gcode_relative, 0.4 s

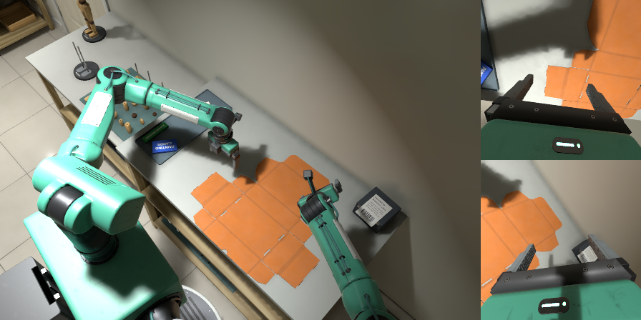R 688 -92 240, 61 39 -69, 79 -35 50, 110. L 561 258 144, 0 -1 -100, 13 -99 1, 110. Base. Camera 88 -427 1380, 35 43 -83, 79 -62 0

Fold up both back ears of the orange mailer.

T1 G91 G1 X-21.6 Y-40.5 Z-55.7 A-3.7 B23.9 C-32.8 S110.0
